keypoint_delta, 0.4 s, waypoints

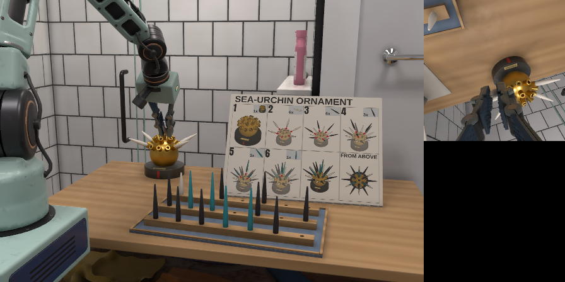R -126 244 1223, 5 82 57, -98 -8 20, 11. Base. Camera 425, 0 22 98, 100 0 0

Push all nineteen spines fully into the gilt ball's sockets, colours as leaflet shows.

R468540543479486522503479524 B500500500
